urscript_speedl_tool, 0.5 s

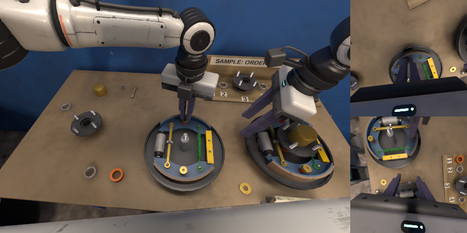R 204 360 235, -24 97 8, 33 0 94, 54. L 34 391 285, 0 100 0, 94 0 -33, 9. Base. Head -4 54. Camera 507, 0 81 58, 100 0 0

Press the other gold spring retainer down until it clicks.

speedl(in_tool([0.000, 0.000, 0.000, 0.00, 0.00, 0.00]), a=5) # right
rq_move(147) # right
speedl(in_tool([0.000, 0.000, 0.018, 0.00, 0.00, 0.00]), a=5) # left
rq_move(236) # left
set_base([0.000, 0.000, 0.000])
set_head([0.00, 0.00])
